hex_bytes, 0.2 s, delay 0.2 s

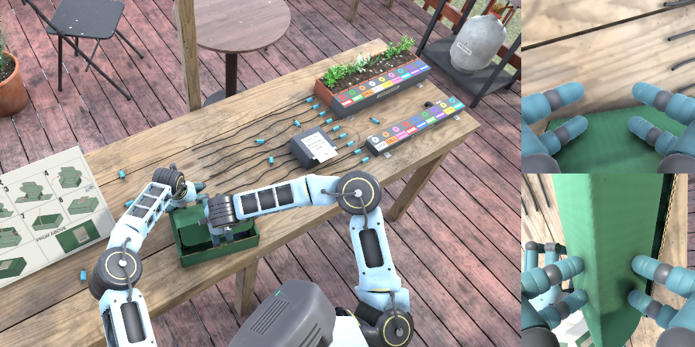R -56 1028 537, -12 93 36, 29 38 -88, 39, tips 19 -27 112, 19 28 112, -19 27 111, -19 -27 112. L -148 1123 657, 16 95 28, 94 -24 26, 39, tips 19 28 112, 19 -28 112, -19 -27 112, -19 27 112. Base. Camera 1171, 6 82 57, 100 -7 0

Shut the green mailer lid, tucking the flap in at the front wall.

7FB86183A8C07ED802A568007F480D800800800800800800800800800800800800800800800A6F800800800800800800800800800800800800800800800
